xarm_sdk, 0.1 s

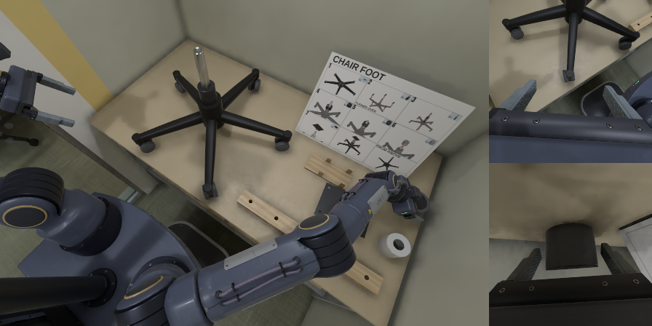R 697 -627 34, 40 -68 -62, 86 51 -1, 97. L 276 335 285, 49 -37 -79, -60 -80 0, 110. Base. Camera 221 -301 743, 36 27 -89, 57 -82 -2
right.set_servo_cartesian([696.9, -627.3, 33.6, -179.5, 51.9, 120.8])
right.set_gripper_position(752)
left.set_servo_cartesian([276.1, 335.2, 285.0, 179.7, -38.1, -36.8])
left.set_gripper_position(849)
base.move(0.0, 0.0, 0.0)

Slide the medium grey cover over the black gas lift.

right.set_servo_cartesian([696.9, -627.4, 34.2, -179.6, 52.0, 120.7])
left.set_servo_cartesian([275.9, 335.5, 285.0, 179.6, -38.1, -36.7])
base.move(0.0, 0.1, 0.0)
